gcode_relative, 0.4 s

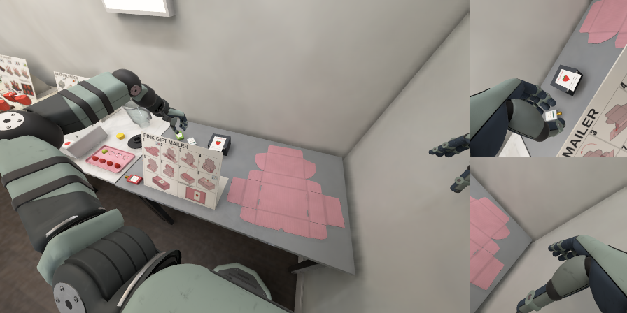R 470 -308 1294, 0 0 -100, 100 0 0, 81, tips 13 -10 103, 18 89 104, 3 90 105, -11 90 102. L 516 442 1120, -13 1 -99, -98 17 13, 24, tips 13 -24 103, 18 -59 104, 4 -63 105, -10 -64 102. Base. Head 22 50. Camera 126 31 1561, 60 24 -77, 37 -93 0

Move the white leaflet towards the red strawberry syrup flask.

T1 G91 G1 X-0.3 Y-0.3 Z0.0
T2 G91 G1 X1.4 Y4.4 Z-1.5 A0.0 B0.0 C0.0 S35.7
T2 M100 (thumb) 0.1 -1.1 -0.3
